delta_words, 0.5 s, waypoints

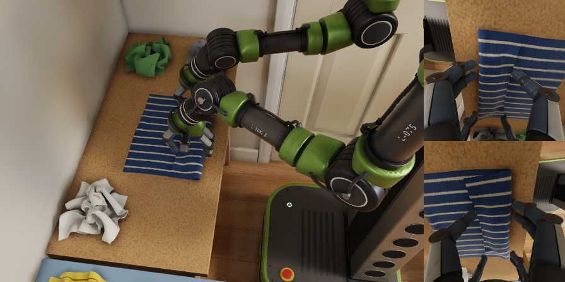R -62 889 732, 1 100 0, 99 -1 -14, 61, tips 0 -40 145, 12 38 146, -12 39 146. L -83 890 590, 1 100 -1, -99 1 14, 62, tips 0 40 145, 12 -39 146, -12 -38 147. Base. Camera 1697, -2 82 57, 100 3 0

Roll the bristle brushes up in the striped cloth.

R right 14 down 23 near 3 tipleft 3 open 1t500500500i500500500m500501500 L right 10 down 22 near 1 tipleft 3 open 1t500500500i500500500m500499500 B500500500
